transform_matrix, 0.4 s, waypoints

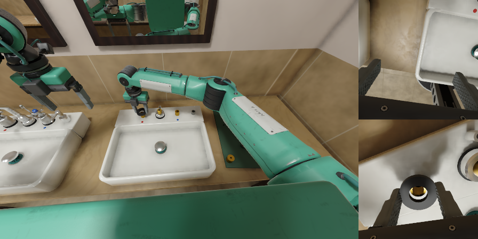R 608 171 146, 0 0 -100, -17 -98 0, 51. L 446 333 351, 0 0 -100, 0 -100 0, 110. Base. Camera 132 -3 629, 63 -5 -77, -8 -100 0
right matrix: 0.985 -0.174 0.003 0.608 -0.174 -0.985 -0.004 0.171 0.003 0.004 -1.000 0.146; gripper: 0.051
left matrix: 1.000 -0.001 -0.002 0.446 -0.001 -1.000 0.004 0.333 -0.002 -0.004 -1.000 0.351; gripper: 0.110
base: 0.000 0.000 0.000

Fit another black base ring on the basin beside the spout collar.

right matrix: 0.985 -0.174 0.003 0.608 -0.174 -0.985 -0.004 0.171 0.003 0.004 -1.000 0.136; gripper: 0.041
left matrix: 1.000 -0.001 -0.002 0.446 -0.001 -1.000 0.006 0.334 -0.002 -0.006 -1.000 0.351
